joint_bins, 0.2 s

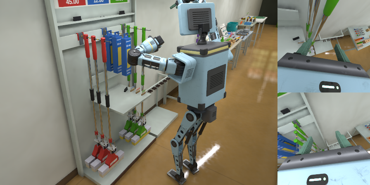R joints 143 29 -72 76 77 -95 -138, 485 -188 804, 87 6 -49, 6 -100 -1, 76. L joints 107 43 -78 127 60 -77 -100, 467 100 449, 74 -29 -60, -21 -96 21, 76. Torso joints 517. Base. Camera -865 1325 961, 69 -56 -46, -63 -78 0

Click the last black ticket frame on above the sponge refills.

128 128 128 128 128 128 128 177 111 126 119 133 111 133 141 177 128 128 128 128
